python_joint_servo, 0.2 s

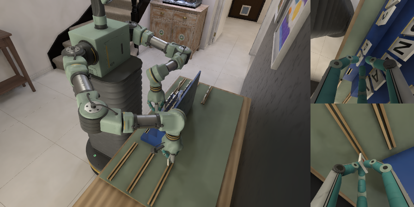R joints 86 39 -93 79 -123 97 71, 590 -273 96, 5 1 -100, -50 87 -2, 2, tips 0 -8 145, 11 6 146, -6 2 145. L joints 81 5 -88 106 -142 119 120, 399 -54 110, 6 4 -100, 50 86 7, 20, tips 0 18 146, 16 -9 146, -15 -9 146. Torso joints 371. Base. Camera 704 -700 804, -33 67 -67, 88 48 4
right.servo_j([1.493, 0.688, -1.629, 1.377, -2.155, 1.684, 1.235])
right.gripper.move(0.002)
right.move_thumb(0.000, -0.008, 0.145)
right.move_index(0.011, 0.006, 0.146)
right.move_middle(-0.006, 0.002, 0.145)
left.servo_j([1.409, 0.083, -1.543, 1.852, -2.482, 2.069, 2.098])
left.gripper.move(0.020)
left.move_thumb(0.000, 0.018, 0.146)
left.move_index(0.016, -0.009, 0.146)
left.move_middle(-0.015, -0.009, 0.146)
torso.move(0.371)
base.move(0.000, 0.000, 0.000)

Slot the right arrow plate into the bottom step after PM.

right.servo_j([1.540, 0.811, -1.626, 1.645, -2.176, 1.748, 1.349])
right.gripper.move(0.000)
right.move_thumb(0.000, 0.001, 0.139)
right.move_index(-0.005, -0.003, 0.136)
right.move_middle(0.008, -0.005, 0.135)
left.servo_j([1.446, 0.233, -1.498, 2.027, -2.429, 2.107, 2.099])
left.move_thumb(0.000, 0.017, 0.146)
left.move_index(0.016, -0.009, 0.147)
left.move_middle(-0.016, -0.008, 0.146)
